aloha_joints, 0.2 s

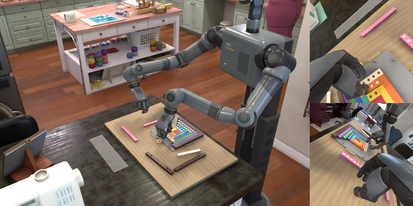R joints 18 44 -11 88 85 -89 -76, 521 -299 74, 0 3 -100, -1 100 3, 23, tips 16 27 124, 25 67 124, 6 67 124, -13 40 67. L joints 36 13 -57 91 21 -91 71, 507 -52 59, -33 -4 -94, -94 -9 33, 24, tips 16 -26 123, 25 -67 125, 6 -67 125, -13 -40 66. Torso joints 844. Base. Camera 1130 1016 997, -40 -76 -52, -88 48 -2
[0.636, 0.224, -0.992, 1.585, 0.364, -1.596, 1.242, 0.25, 0.016, -0.026, 0.123, 0.025, -0.067, 0.125, 0.006, -0.067, 0.125, -0.013, -0.040, 0.066, 0.318, 0.769, -0.189, 1.540, 1.475, -1.558, -1.324, 0.24, 0.016, 0.027, 0.124, 0.025, 0.067, 0.124, 0.006, 0.067, 0.124, -0.013, 0.040, 0.067, 0.844, 0.000, 0.000, 0.000]

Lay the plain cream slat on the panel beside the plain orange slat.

[0.630, 0.271, -0.981, 1.646, 0.389, -1.567, 1.154, 0.25, 0.016, -0.026, 0.123, 0.025, -0.067, 0.125, 0.006, -0.067, 0.124, -0.013, -0.040, 0.066, 0.316, 0.769, -0.189, 1.545, 1.475, -1.558, -1.321, 0.24, 0.016, 0.027, 0.124, 0.025, 0.067, 0.124, 0.006, 0.067, 0.124, -0.013, 0.040, 0.067, 0.844, 0.000, 0.000, 0.000]
